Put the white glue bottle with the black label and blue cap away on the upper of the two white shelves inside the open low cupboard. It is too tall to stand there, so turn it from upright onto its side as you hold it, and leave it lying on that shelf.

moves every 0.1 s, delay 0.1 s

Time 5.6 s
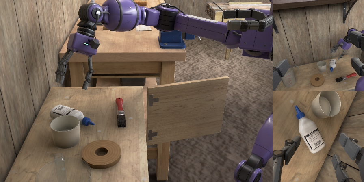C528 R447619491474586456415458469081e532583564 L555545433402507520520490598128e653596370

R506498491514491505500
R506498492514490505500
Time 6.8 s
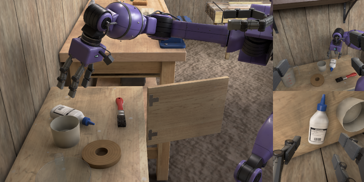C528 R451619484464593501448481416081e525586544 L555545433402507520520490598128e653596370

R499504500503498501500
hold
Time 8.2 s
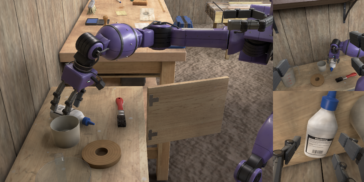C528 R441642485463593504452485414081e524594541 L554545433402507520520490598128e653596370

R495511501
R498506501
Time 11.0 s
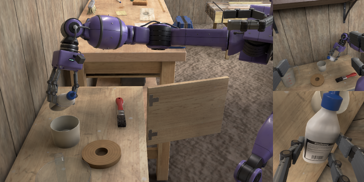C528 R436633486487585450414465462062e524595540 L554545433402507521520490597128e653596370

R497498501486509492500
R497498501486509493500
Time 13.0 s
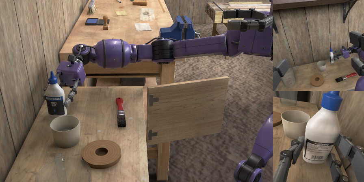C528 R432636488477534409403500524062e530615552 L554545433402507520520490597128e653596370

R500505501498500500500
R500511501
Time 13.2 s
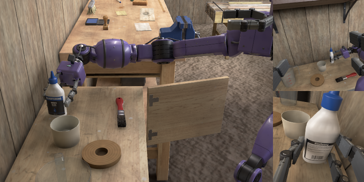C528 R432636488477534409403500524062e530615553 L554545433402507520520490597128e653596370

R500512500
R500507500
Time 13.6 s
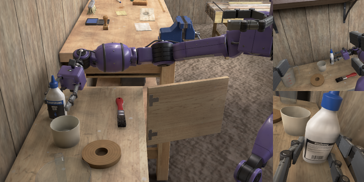C528 R432640488477533408403500524062e530617551 L554545433402507520520490597128e653596370

hold
hold
R500500500499499500534
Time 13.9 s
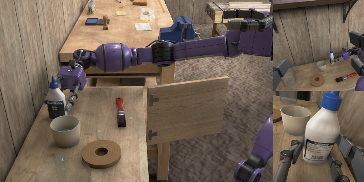C528 R432641488477533408403500524062e530617551 L554545433402507520520490597128e653596370

hold
R500499500500500500500
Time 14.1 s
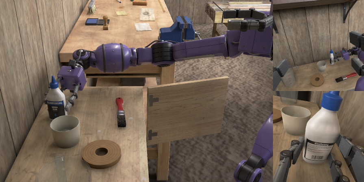C528 R432641488478532408403501524062e530617550 L554545433402507520520490598128e653596370

hold
hold
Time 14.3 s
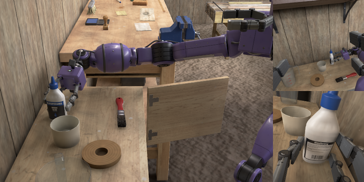C528 R432640488478532408403500524072e530617550 L554545433402507520520490597128e653596370

hold
hold
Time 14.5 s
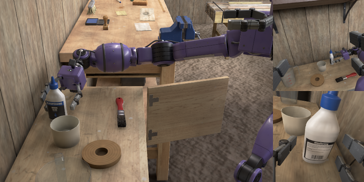C528 R432640488478532408403500524097e530617550 L555545433402507520520490597128e653596370

hold
R500500500501503500500
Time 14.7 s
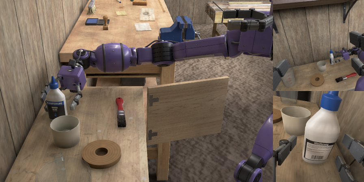C528 R432640488478532408403500524096e530617550 L554545433402507520520490597128e653596370

R500500500503507499500
R501499501504510499500
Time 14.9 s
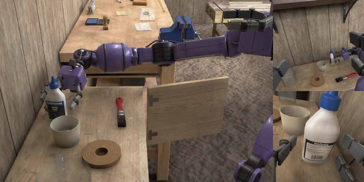C528 R432641488475534409404500527096e531618552 L554545433402507521520490597128e653596370

R502497500505513498500e515499535
R503497499506516497500
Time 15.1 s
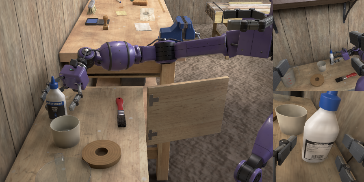C528 R432640488467537413406500535096e534618559 L554545433402507521520490597128e653596370

R503496499506517497500
R503497499506516497500
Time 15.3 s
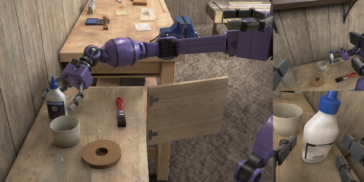C528 R433640488458542420412501547096e537616567 L554545433402507521520490597128e653596370

R502496498506516496500
R502497497506517496500
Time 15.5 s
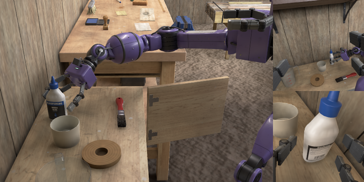C528 R433639488449547428418500558096e538609573 L554545433402507521520490597128e653596370

R503497497505516495500
R503498499504515495500
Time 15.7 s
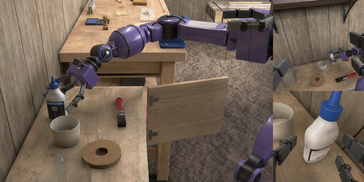C528 R434638487442552437426499568096e538596574 L554545433402507520520490598128e653596370

R501497500504516494500
R501498500504516494500
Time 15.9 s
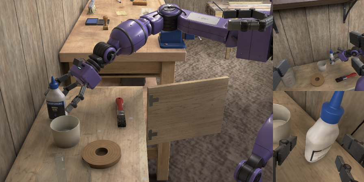C528 R434638487437556446434500576096e537584572 L555545433402507520520490598128e653596370

R500498499504517494500
R500498499504518493500
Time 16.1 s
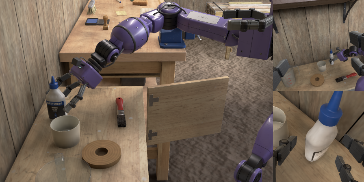C528 R435637487434561456444500583096e536582571 L554545433402507520520490598128e653596370

R499496498503518493500
R500497498503517493500
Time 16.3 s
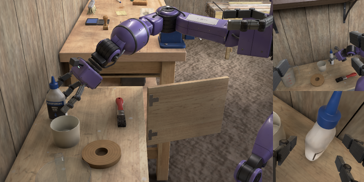C528 R435637486432565467456501590096e535585569 L554545433402507520520490598128e653596370

R501498498503517493500
R500498498502516493500
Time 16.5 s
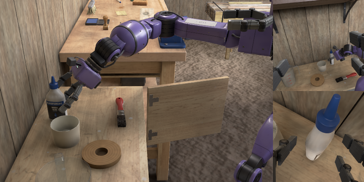C528 R435636486432569477468501595096e533590565 L554545433402507520520490598128e653596370

R499499498501515494500
R500499498501514494500
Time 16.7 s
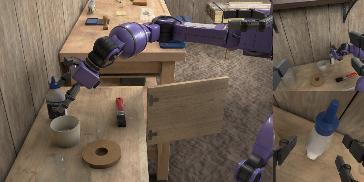C528 R435635485433573486480501598096e530593560 L554545433402507520520490598128e653596370

R500499499501511495500
R500498499501508497500
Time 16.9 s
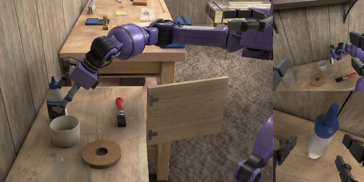C528 R435635485436576493490501600096e528596555 L554545433402507520520490598128e653596370

hold
hold
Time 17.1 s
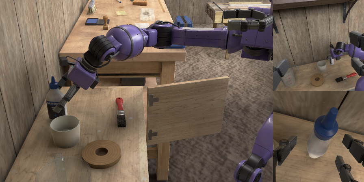C528 R435635485437577497495501600096e527597552 L554545433402507520520490598128e653596370

R500501500500500500460
R500500500500500500460
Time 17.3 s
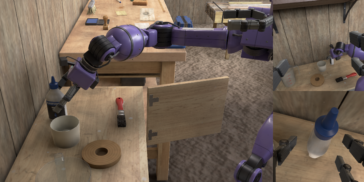C528 R435635485437577497495500600096e527597551 L554545433402507520520490598128e653596370

R500500500500500500460
hold
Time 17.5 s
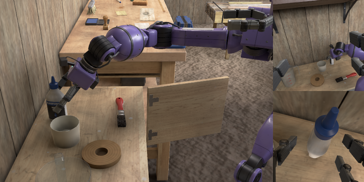C528 R435635485437578497496500600095e527597551 L554545433402507520520490597128e653596370

R500500500500500500460
R500500500500500500460
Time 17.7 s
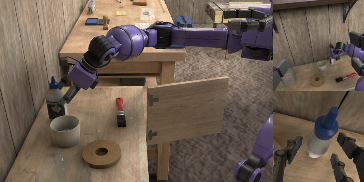C528 R435635485437578497496500600064e527597551 L554545433402507520520490597128e653596370

R500500500500500500474
hold
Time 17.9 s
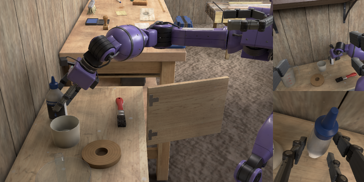C528 R435635485437578497496500600056e527597551 L554545433402507520520490597128e653596370

hold
hold
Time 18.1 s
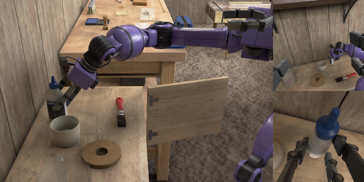C528 R435635485437577497496500600042e527597551 L554545433402507520520490597128e653596370

hold
R506493499
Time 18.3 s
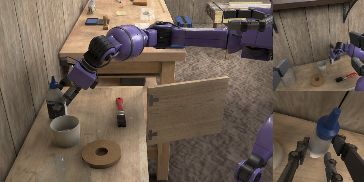C528 R435635485437577497496500600041e527597551 L554545433402507520520490597128e653596370

R516483497
R528474494502498501500
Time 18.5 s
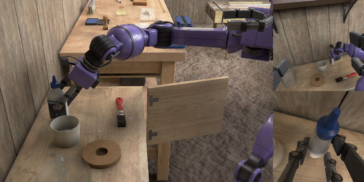C528 R437633485437578497496500600040e527597552 L554545433402507520520490597128e653596370

R539471492506497501500
R545475491510495501500
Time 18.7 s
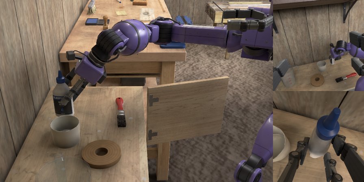C528 R444628483436577498494498600040e528594554 L554545433402507521520490597128e653596370

R548480490514493501500
R551487489516492501500
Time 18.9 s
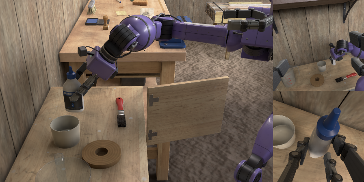C528 R454622481435576502490489599040e528591555 L554545433402507521520490597128e653596370

R552491488517491501500
R553495488517491500500
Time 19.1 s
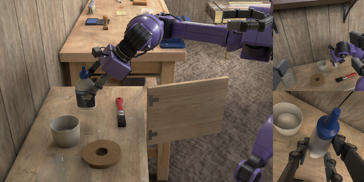C528 R465620478434575507484477596040e528589555 L554545433402507521520490597128e653596370

R553498488517492500500e494503481
R550502489516492500500e494499478
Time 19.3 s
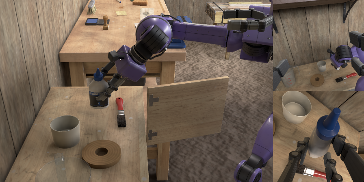C528 R477619476433574512477465591040e527590552 L554545433402507520520490598128e653596370

R546504489515493500500e495491477
R542506489514494500500e495482476
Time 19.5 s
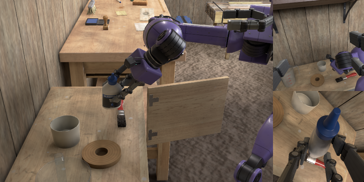C528 R488620474432572517472454584040e526590547 L554545433402507520520490598128e653596370

R538506490513494500500e497469476
R536509492512494500500e499465476 Le501499500
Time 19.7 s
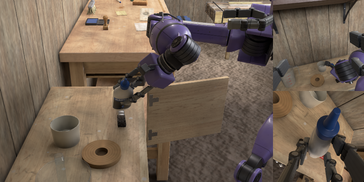C528 R496622471431569521469445578040e525586542 L554545433402507520520490598128e653596370

R535508492511495500500e501462471 Le502497500
R538514492514494500500e502466462
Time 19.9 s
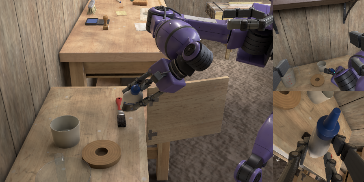C528 R504624469430567524466439571040e525578537 L554545433402507520520490598128e654596370

R539514490515494500500e505466452
R540518489516493501500e507472445
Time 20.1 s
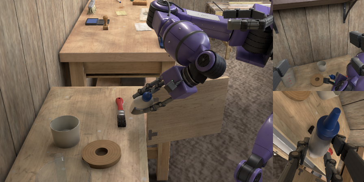C528 R512627467428564528463431562040e525571529 L554545433402507520520490598128e654596370

R539522489517493501500e510482438
R535526490518493502500e513491435
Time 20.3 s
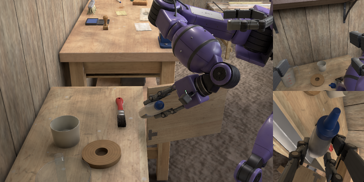C528 R521631465426559531461424551040e526565517 L554545433402507520520490598128e654596370

R530529489517492502500e518495435
R524532489517492502500e523502435
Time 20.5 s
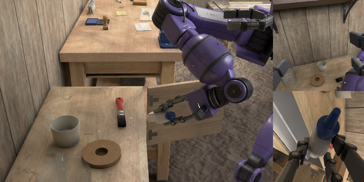C528 R528637463423553535460417538040e529563502 L554545433402507520520490598128e654596370

R518533490517492503500e526506438
R511536492516492503500e528509444
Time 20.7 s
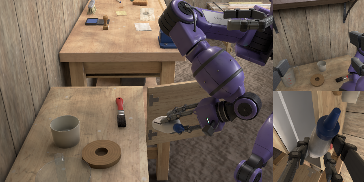C528 R533645460420547537460412524040e534563488 L554545433402507520520490598128e654596370

R504537492516491503500e529515449
R496537492516491503500e524524460
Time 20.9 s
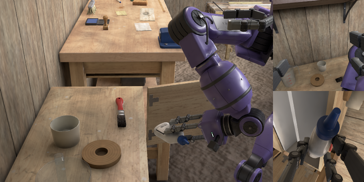C528 R535653459416540537461408510040e540565475 L554545433402507520520490598128e654596370

R491537493515491503500
R484537495513492503500
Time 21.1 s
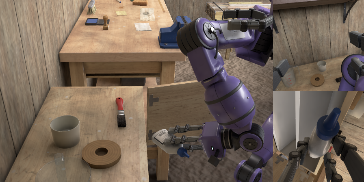C528 R533661457413533536463407496040e546571465 L554544432402507520520490598128e654596370

R479537496510493502500
R479530496506496501500
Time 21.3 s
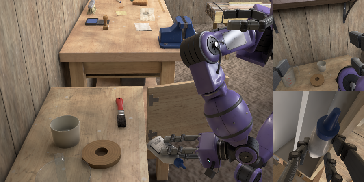C528 R529669456410527534466407485040e548579461 L554545433402507520520490598128e654596370

R482521497502498501500e495521503
R489511498
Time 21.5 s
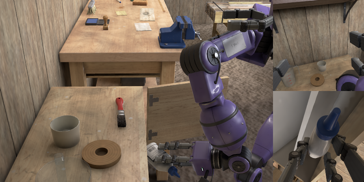C528 R525676455409525533467407481040e549585460 L554545432402507520520490598128e654596370

hold
hold
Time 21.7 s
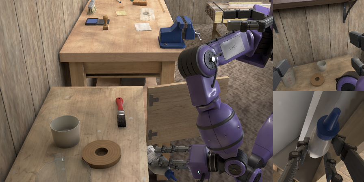C528 R523678455409525532468407481040e547589460 L554545433402507520520490598128e654596370

hold
R490500500
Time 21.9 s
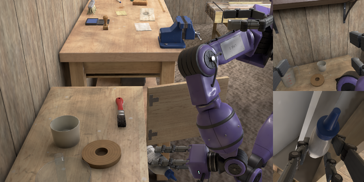C528 R523677455409525532467407481040e547588461 L555545433402507520520490598128e653596370

R478501499498500500500
R469502499496501500500
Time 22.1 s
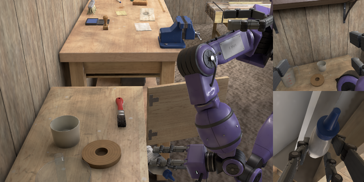C528 R520678455409525533467407481040e547588461 L554545433402507520520490597128e653596370

R466502499494502500500
R466502499492502499500e482500523
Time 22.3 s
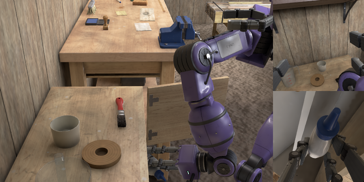C528 R512678454409527533467407485040e544587464 L554545433402507520520490597128e654596370

R468502499492502499500e480502527
R471502500493501499500e483504525
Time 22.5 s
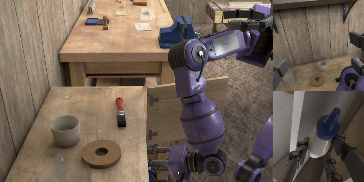C528 R505679454410530533466406491040e541587469 L555545432402507520520490597128e654596370

R475502499494501500500e486506522
R479502499e491505515
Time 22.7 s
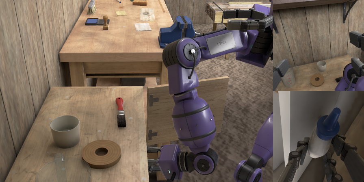C528 R499680454411532532465406496040e537588474 L554545433402507520520490597128e654596370

R482502500
R486502499
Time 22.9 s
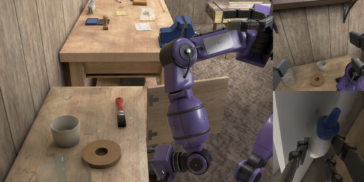C528 R494680454411532532465406498040e535589478 L554545433402507520520490597128e654596370

R490502500e496504507
R494500500
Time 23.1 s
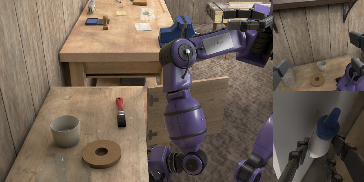C528 R491681454411532532465406498040e534590478 L554545433402507520520490597128e654596370

hold
hold
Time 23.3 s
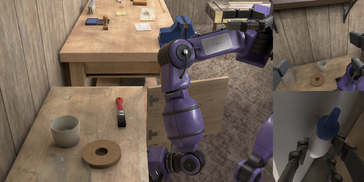C528 R490681454411532532465406498040e534591480 L554545433402507520520490597128e654596370

hold
R501500500500500500515
hold
